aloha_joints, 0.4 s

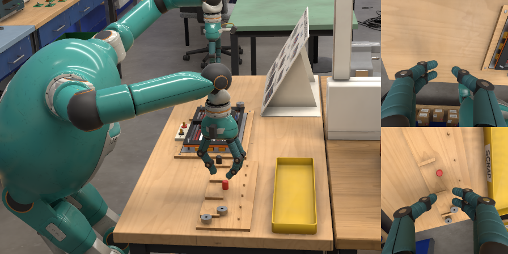R joints 107 99 -68 93 -77 95 -139, 499 -445 82, 2 1 -100, 94 -34 2, 29, tips 0 -23 145, 12 23 146, -12 22 146. L joints 127 92 -77 113 -68 99 -43, 448 294 127, -1 0 -100, -7 -100 0, 27, tips 0 23 146, 12 -21 147, -12 -22 146. Torso joints 363. Base. Camera 575 -1830 779, -10 92 -39, 100 8 -6
[2.215, 1.609, -1.337, 1.964, -1.185, 1.722, -0.757, 0.22, 0.000, 0.023, 0.146, 0.012, -0.021, 0.147, -0.012, -0.022, 0.146, 1.863, 1.725, -1.189, 1.624, -1.337, 1.660, -2.427, 0.23, 0.000, -0.023, 0.145, 0.012, 0.023, 0.146, -0.012, 0.022, 0.146, 0.363, 0.000, 0.000, 0.000]

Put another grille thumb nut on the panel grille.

[2.215, 1.609, -1.337, 1.963, -1.185, 1.723, -0.757, 0.22, 0.000, 0.023, 0.146, 0.012, -0.022, 0.147, -0.012, -0.022, 0.146, 1.779, 1.780, -1.196, 1.466, -1.346, 1.621, -2.655, 0.23, 0.000, -0.023, 0.145, 0.012, 0.022, 0.146, -0.012, 0.022, 0.146, 0.363, 0.000, 0.000, 0.000]
